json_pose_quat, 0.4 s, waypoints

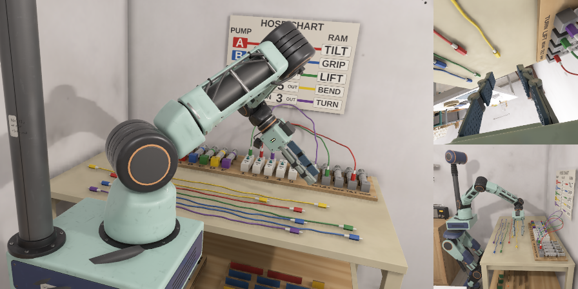R 541 -298 897, -2 -74 -68, 99 -12 11, 50. Camera -521 -281 1295, 92 24 -31, 28 -96 7
{"arm": {"position": [0.541, -0.298, 0.897], "rotation": [0.301, 0.700, 0.590, -0.267], "gripper": 0.050}}

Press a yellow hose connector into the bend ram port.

{"arm": {"position": [0.529, -0.321, 0.854], "rotation": [0.320, 0.628, 0.629, -0.330]}}
